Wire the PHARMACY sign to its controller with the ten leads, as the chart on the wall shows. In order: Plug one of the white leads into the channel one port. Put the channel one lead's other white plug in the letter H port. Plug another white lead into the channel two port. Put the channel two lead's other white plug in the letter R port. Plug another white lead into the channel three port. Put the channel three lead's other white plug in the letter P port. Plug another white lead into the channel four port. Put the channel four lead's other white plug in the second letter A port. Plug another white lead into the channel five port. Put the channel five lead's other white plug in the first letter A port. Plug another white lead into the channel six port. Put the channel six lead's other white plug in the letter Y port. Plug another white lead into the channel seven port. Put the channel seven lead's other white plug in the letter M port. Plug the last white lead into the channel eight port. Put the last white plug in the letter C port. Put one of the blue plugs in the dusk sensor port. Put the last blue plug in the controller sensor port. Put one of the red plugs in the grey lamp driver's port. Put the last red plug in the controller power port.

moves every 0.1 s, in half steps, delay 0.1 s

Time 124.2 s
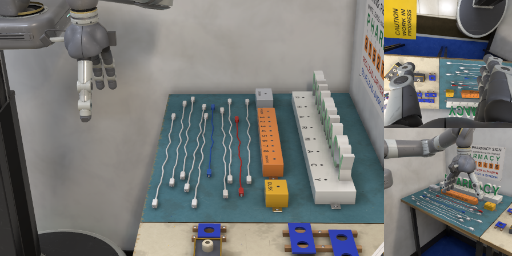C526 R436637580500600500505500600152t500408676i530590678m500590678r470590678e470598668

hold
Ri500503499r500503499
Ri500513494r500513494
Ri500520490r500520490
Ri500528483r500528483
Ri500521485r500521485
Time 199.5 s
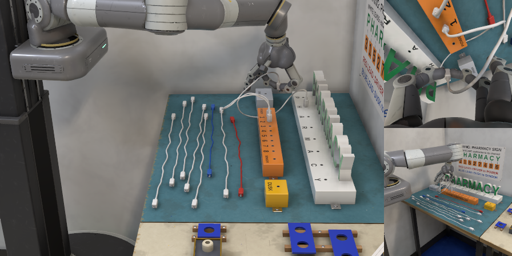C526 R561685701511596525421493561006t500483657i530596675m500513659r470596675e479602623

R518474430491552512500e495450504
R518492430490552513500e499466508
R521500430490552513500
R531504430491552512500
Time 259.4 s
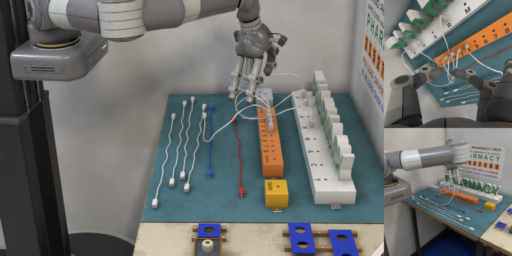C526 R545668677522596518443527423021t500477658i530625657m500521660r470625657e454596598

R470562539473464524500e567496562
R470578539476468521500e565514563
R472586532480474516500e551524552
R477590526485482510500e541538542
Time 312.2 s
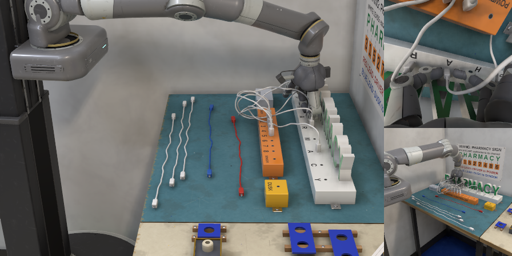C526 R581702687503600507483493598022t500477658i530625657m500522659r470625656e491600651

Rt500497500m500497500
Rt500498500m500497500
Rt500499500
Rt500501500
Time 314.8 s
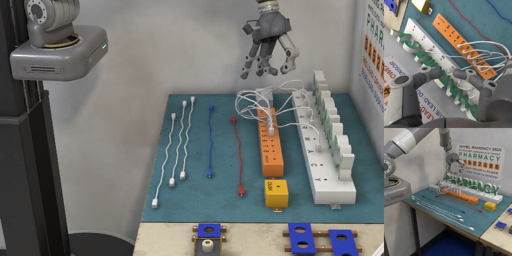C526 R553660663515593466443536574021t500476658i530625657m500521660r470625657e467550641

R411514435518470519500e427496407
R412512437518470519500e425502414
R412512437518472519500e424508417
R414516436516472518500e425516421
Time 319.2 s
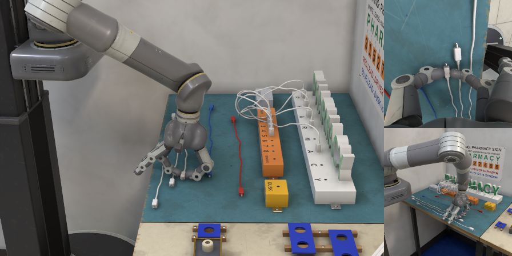C526 R484713616488599503404488527010t500481657i530615664m500513659r470615665e420585584

R498492501i500492505r500492505
R499480498t500503499i500492505
R506470482t500504499i500492505r500494504
R513466462i500492504r500494503
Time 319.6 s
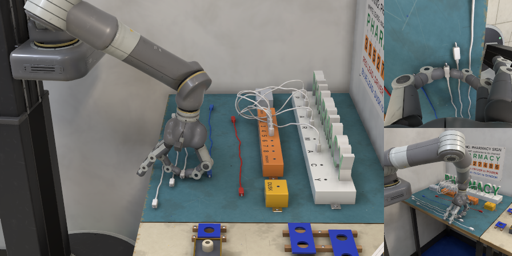C526 R484711616488599503404488527009t500481657i530605671m500513660r470606671e419583584

R521468440e483494498
R530466428i500496502m500494498r500499500e485500497
R535450447502498499500i500496501r500497501e495486504
R536430474500496500500e503468510
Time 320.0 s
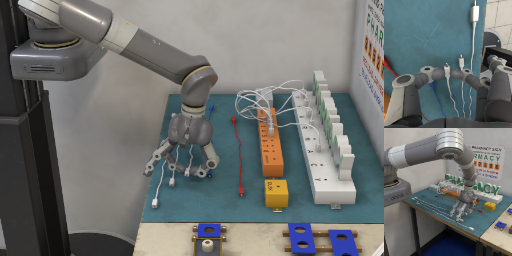C526 R489704604488599503404488527009t500481658i530597675m500514660r470600674e416581584

R533418494500494500500i500498501r500496502e508458517
R537418504499492498500t500504498r500496501e512458519
R550428509499488498500e526472517
R567442511500482500500e542490515
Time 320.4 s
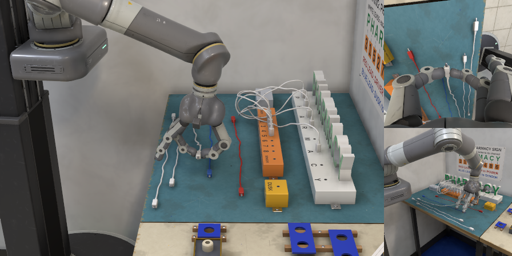C526 R497687601489599503403489522009t500481658i530595676m500513660r470596676e417573587

R584466516500474497500
R595484517500468497500
R598494517500466497500e575536515
R600496518501466494500e572540517
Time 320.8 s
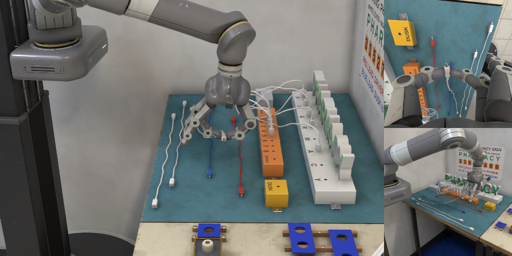C526 R514678604490599501401490503009t500481658i530594676m500513660r470594676e430574591

R598496517499466493500e570540521
R598496517498466494500e569540527
R589512516498470494500
R574530513499478496500
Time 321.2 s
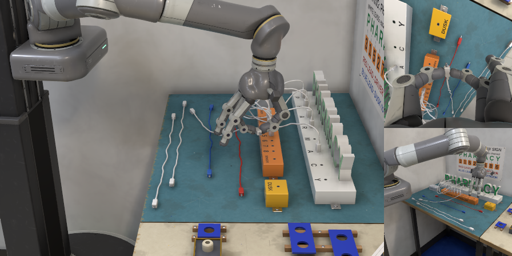C526 R536677608493600499403493477009t500481658i530594677m500513660r470594676e447583596

R552548508499488496500
R531562504
R520570502e522552505
R520568502
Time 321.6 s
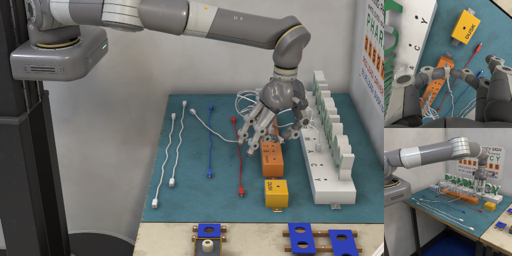C526 R548685610494600499406494466009t500481658i530594677m500513660r470594676e458593601

R518560504
R512548503
R506526501
hold
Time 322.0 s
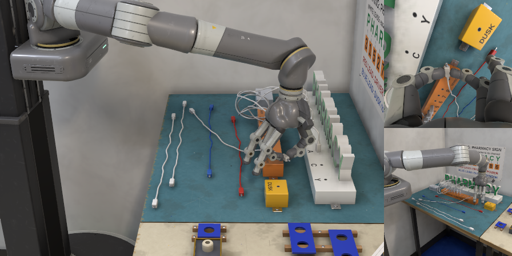C526 R552698611494600499406494466009t500481658i530594677m500513660r470594676e462602603

hold
R500500500
R500502500
R500512503
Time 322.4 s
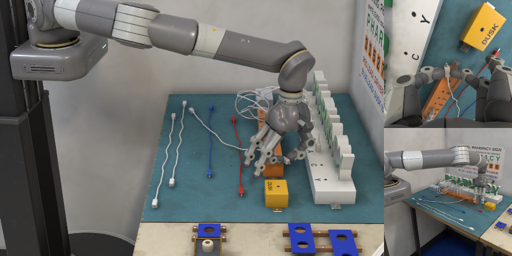C526 R553701611495600498406495466009t500481658i530594677m500513660r470594676e462603603

R500522503
R500524500
R500520497497500500500
R500520500494500499500
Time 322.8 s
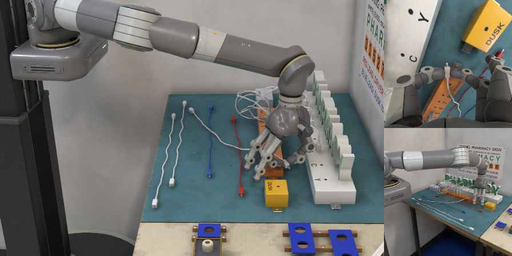C526 R553704611495600498406495467009t500482657i530594677m500513660r470594676e463605604

R499520506493500498500
R497516510492500496500
R496508508491500495500
R497502505492500496500
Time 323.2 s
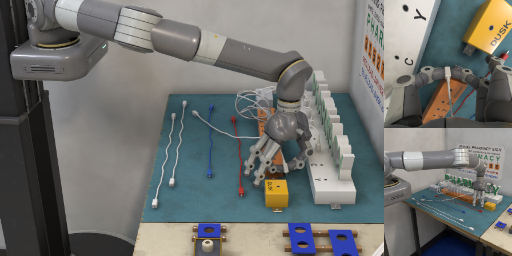C526 R553708611496600494406494467008t500482657i530594677m500513660r470594676e463605604

hold
hold
hold
hold
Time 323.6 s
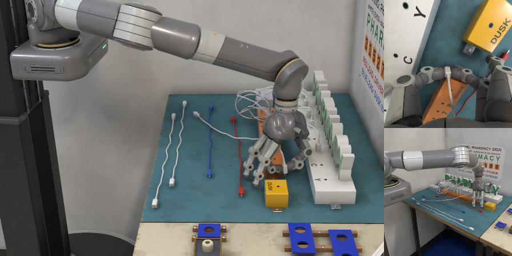C526 R552709612498599490406495467008t500482657i530594677m500513661r470594676e463604604

R503484495t500505498i500503499m500492496r500503499
R506466488t500510495i500506497m500484491r500507497e498492497
R506442488t500515491m500476484r500506498
R501426494501500502500t500515490i500501499m500475483r500501500
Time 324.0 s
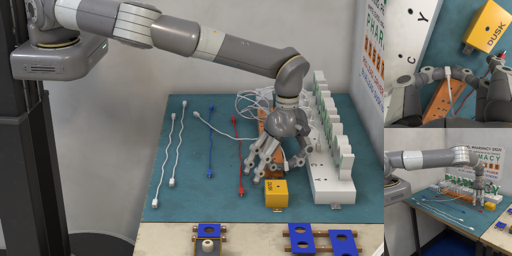C526 R553705610498599490406495467008t500482657i530597676m500513660r470597675e462603604

R494416515505498503500t500516490i500498501m500474483r500497502
R487414536509496505500i500496502r500496502
R481418550512496506500r500496501e489460499
R476430563516494508500
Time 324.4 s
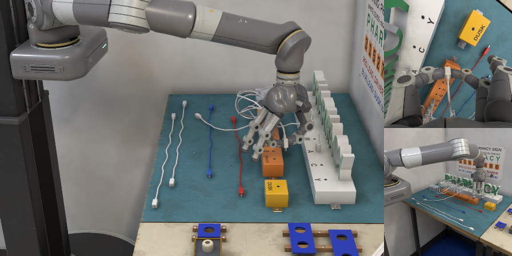C526 R552687614497600493406495466006t500483657i530597675m500512660r470597675e460592603

R470452575521492511500
R470474585526490513500
R476496593527490512500
R486510592524492511500e520528510
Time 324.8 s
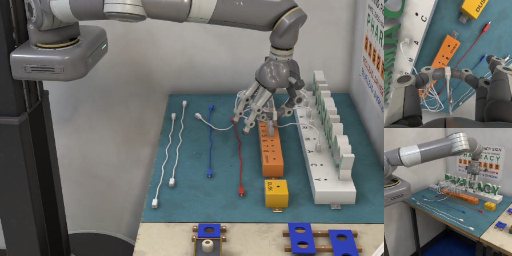C526 R546677627492600505408495461006t500483657i530596676m500512660r470595676e458587603

R509530577517494509500
R531552555512496506500
R526562530
R510562510
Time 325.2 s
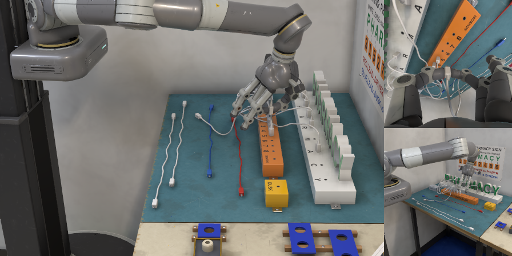C526 R546680645484597519411495455006t500483657i530596676m500512660r470595676e465595607

R500554500
R499546498e503536498
R500528500e500522497
hold
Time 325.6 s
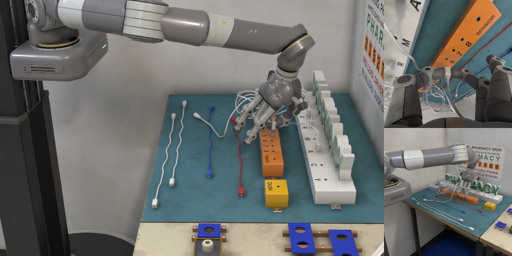C526 R548695648483596521411495454006t500483657i530596676m500512660r470595676e468603609

hold
hold
hold
hold
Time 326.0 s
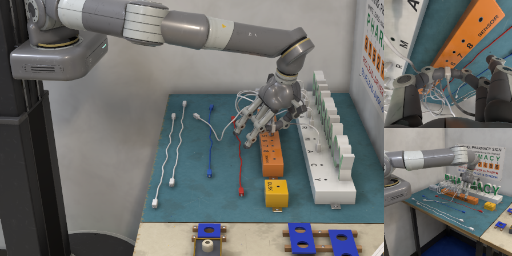C526 R548696648484596521411495454006t500483657i530596676m500512660r470595676e467603609

R500508503492500496500
R500516503485500494500
R500518503488500494500
R498514501492500496500
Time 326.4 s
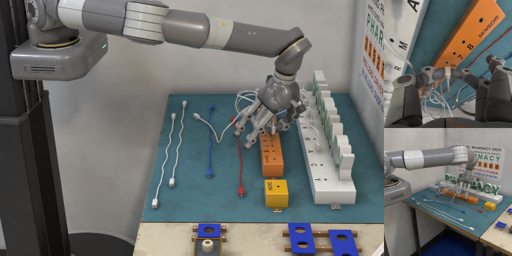C526 R548697648485597517411495455006t500483657i530596676m500512660r470595676e468602609

R498514501
R500512500
R500508500
hold
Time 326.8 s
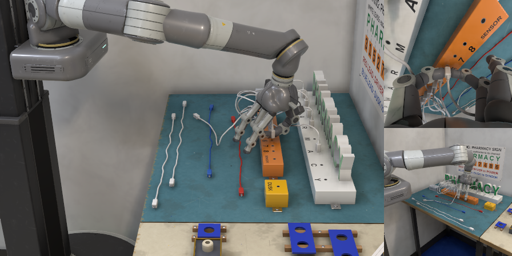C526 R548701648488599512411494455006t500483657i530596676m500512660r470595676e468602609

hold
R500510500
R500518500
R500524500
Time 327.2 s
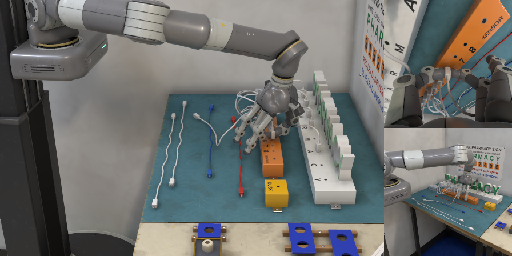C526 R548702648488599512411494455006t500483656i530596676m500513660r470595676e468603609

R500526500
hold
R499512498
R499504498
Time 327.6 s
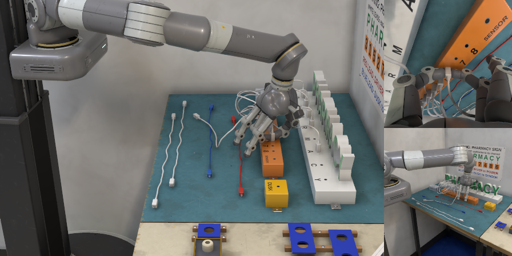C526 R548703648488599512411495455007t500483656i530596676m500513659r470595676e468604610

R499496498
R499494498
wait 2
Rt500516491m500474483
Rt500511494i500507497m500481488r500508497
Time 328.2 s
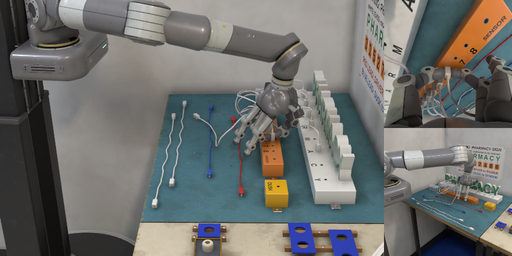C526 R548703648488599512411494455006t500483657i530596676m500512660r470595676e468603609

Rt500502498i500518489m500496496r500519490
Rt500495501i500521487m500507500r500523486
Rt500494501i500518488m500509500r500521485
Rt500494501i500514489m500509500
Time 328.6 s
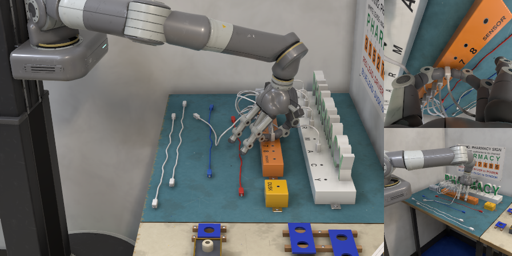C526 R548703648488599512411494455012t500480657i530614665m500516660r470615665e468603609

Rm500505500r500507494
Rt500499500m500501500
hold
Rm500499500
hold
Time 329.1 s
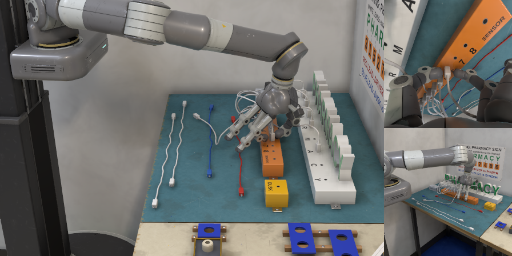C526 R548703648488599512411494455022t500477658i530624657m500522660r470624657e468603609

hold
R500470500e499488498
R503438500500500497500e488468491
R504418499508502484500e464462467
R507412499516504472500e433464444
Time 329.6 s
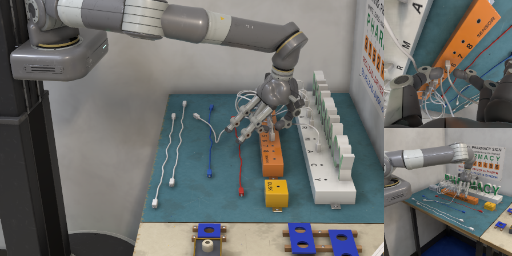C526 R549694648490599513411497455022t500477658i530624657m500521660r470624657e467600608

R509408495522508460500e411478430
R512410496524508453500e399496427
R514412499526508452500e395516432
R511414501526508452500
